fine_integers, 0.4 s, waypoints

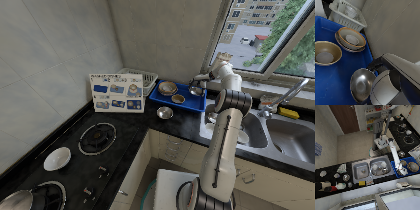R 825 -82 892, 0 0 -100, 74 67 0, 113, tips 21 -1 177, 34 134 178, 9 134 178, -14 60 79, -31 59 72. Base. Camera 23 166 1480, 70 9 -71, 13 -99 0
82522,-8249,89249,-12802,-28666,30,11341,2128,-71,17674,3364,13401,17817,913,13400,17789,-1412,6013,7930,-3128,5881,7202,0,0,0

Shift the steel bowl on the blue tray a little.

82514,-8294,87744,-12686,-28737,15,9857,2232,1503,17855,3340,12577,17907,904,12758,17776,-1432,6047,7905,-3034,5836,7249,-16,-11,-4
